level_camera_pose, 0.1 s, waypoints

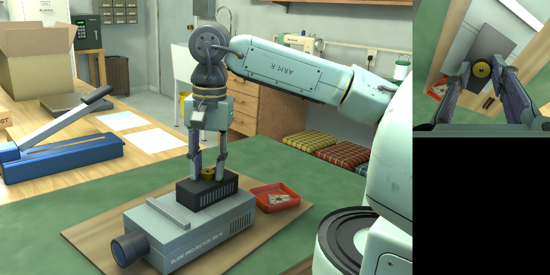R 9 325 663, 0 100 0, -96 0 27, 35. Base. Camera 471, 1 36 93, 100 -2 0
R502581416500600500404500527035 B500500500

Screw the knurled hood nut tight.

R502581416500600500402500480035
